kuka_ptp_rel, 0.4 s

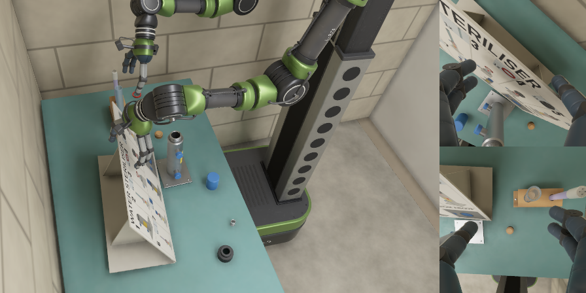R joints -15 13 90 41 -81 91, 588 -4 266, 31 10 -95, 16 -99 -5, 90, tips 0 -54 146, 12 53 147, -12 53 147. L joints 11 12 91 34 -69 106, 641 277 263, 30 13 -94, 58 -81 8, 95, tips 0 59 146, 12 -53 147, -12 -53 147. Torso joints 809. Camera 675 982 1174, -25 -58 -78, -96 25 12

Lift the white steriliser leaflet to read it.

R: PTP_REL {A1 2.39, A2 0.37, A3 -2.22, A4 0.56, A5 0.87, A6 -7.99}
R: GRIP(56.6)
R: SET_thumb({thumb_x 0.0, thumb_y 13.9, thumb_z -0.1})
R: SET_index({index_x 0.0, index_y -14.7, index_z -0.2})
R: SET_middle({middle_x 0.0, middle_y -14.7, middle_z -0.2})
L: PTP_REL {A1 7.62, A2 -10.94, A3 4.74, A4 4.15, A5 7.71, A6 -12.88}
L: GRIP(71.6)
L: SET_thumb({thumb_x 0.0, thumb_y -23.1, thumb_z 0.9})
L: SET_index({index_x 0.0, index_y 9.4, index_z 0.0})
L: SET_middle({middle_x 0.0, middle_y 9.4, middle_z 0.0})
